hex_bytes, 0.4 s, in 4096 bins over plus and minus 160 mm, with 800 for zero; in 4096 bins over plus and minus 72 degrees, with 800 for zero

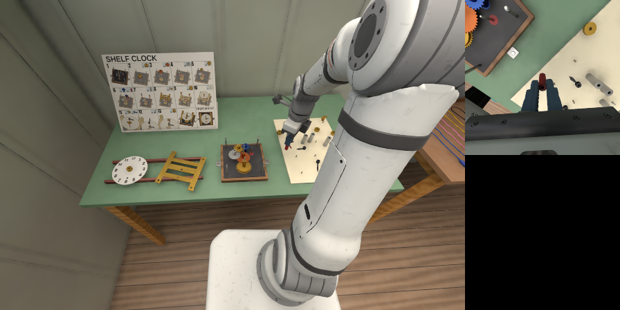R 215 528 469, 1 100 1, 61 -1 79, 12. Camera 625, 0 80 60, 100 0 0

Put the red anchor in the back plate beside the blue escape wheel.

B6054A6E97FE8009DCFF2
